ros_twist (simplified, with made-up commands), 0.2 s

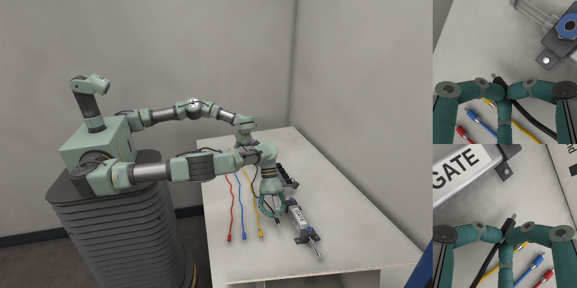R 654 -292 48, -2 -56 -83, -90 -35 25, 7, tips 0 -13 132, 9 4 131, -9 7 133. L 652 270 47, -3 56 -83, 91 -34 -26, 7, tips 0 12 132, 9 -5 131, -11 -7 133. Base. Camera 419 -860 718, 7 87 -49, 99 -13 -9

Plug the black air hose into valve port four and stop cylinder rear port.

right_twist: {linear: {x: 0.011, y: 0.050, z: 0.071}, angular: {x: 0.54, y: -0.31, z: -0.35}}
right_gripper: {position: 0.000}
right_thumb: {thumb_x: 0.000, thumb_y: 0.000, thumb_z: 0.000}
right_index: {index_x: 0.000, index_y: 0.000, index_z: 0.000}
right_middle: {middle_x: 0.000, middle_y: 0.000, middle_z: 0.000}
left_twist: {linear: {x: 0.015, y: -0.041, z: 0.067}, angular: {x: -0.57, y: -0.35, z: 0.31}}
left_gripper: {position: 0.000}
left_thumb: {thumb_x: 0.000, thumb_y: 0.000, thumb_z: 0.000}
left_index: {index_x: 0.005, index_y: 0.005, index_z: 0.002}
left_middle: {middle_x: 0.000, middle_y: 0.000, middle_z: 0.000}
cmd_vel: {linear: {x: 0.000, y: 0.000}, angular: {z: 0.00}}
